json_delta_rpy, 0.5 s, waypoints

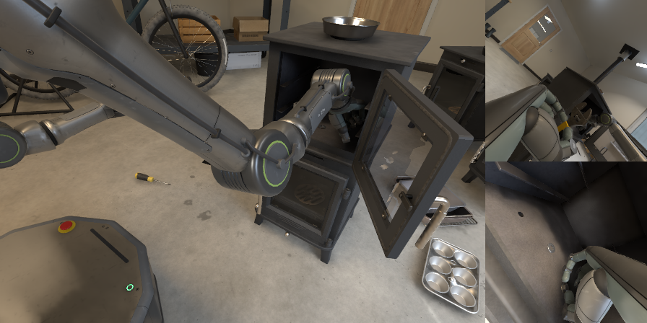R 813 -439 508, 15 -38 -91, 97 22 6, 3, tips 12 39 128, 29 69 130, 8 52 85, -12 48 76, -25 47 68. L 581 -13 599, 0 -100 0, -98 0 -18, 4, tips 22 -38 129, 22 -67 130, 8 -53 74, -12 -52 66, -26 -50 60. Camera 56 -580 921, 66 46 -59, 59 -81 3

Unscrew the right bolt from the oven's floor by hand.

{"right": {"position": {"x": 0.2, "y": 0.1, "z": -0.5}, "rotation": {"roll": -0.1, "pitch": 0.0, "yaw": 0.0}, "grip": 0.00, "thumb": {"thumb_x": 10.5, "thumb_y": 9.5, "thumb_z": -3.0}, "index": {"index_x": -5.5, "index_y": -9.3, "index_z": -2.9}, "middle": {"middle_x": 0.0, "middle_y": 0.0, "middle_z": 0.1}, "ring": {"ring_x": -0.1, "ring_y": 0.0, "ring_z": 0.2}, "little": {"little_x": 0.4, "little_y": 0.1, "little_z": 0.0}}, "left": {"position": {"x": -0.3, "y": 0.4, "z": 0.3}, "grip": 0.00, "thumb": {"thumb_x": 3.3, "thumb_y": -24.2, "thumb_z": -14.1}, "index": {"index_x": 5.9, "index_y": 23.7, "index_z": -18.4}, "middle": {"middle_x": 0.0, "middle_y": 0.8, "middle_z": 0.7}, "ring": {"ring_x": -0.1, "ring_y": -0.2, "ring_z": -0.4}, "little": {"little_x": 0.8, "little_y": 0.8, "little_z": 0.8}}}
